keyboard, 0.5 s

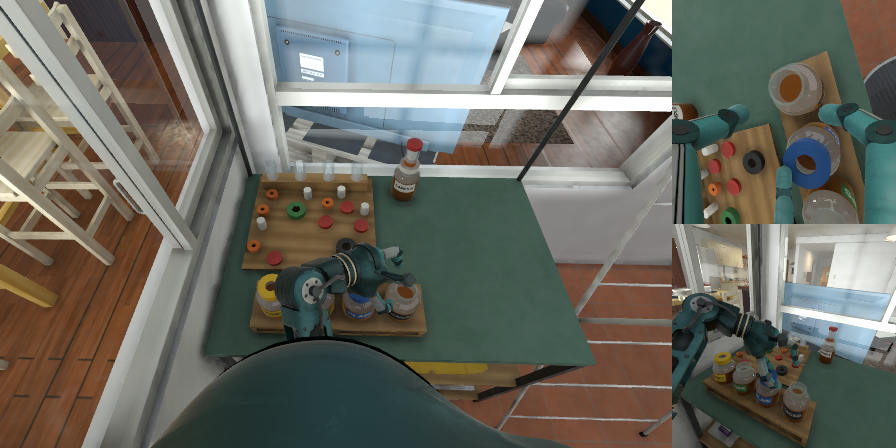R 98 627 293, 45 86 22, -66 49 -57, 83, tips 0 -47 153, 41 24 152, -48 28 154. Base. Head -8 55. Camera 819, 0 82 57, 100 0 0

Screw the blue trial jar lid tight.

> a32 f20 w9 i6 q4 j3 x6 middle 5 -4 -2
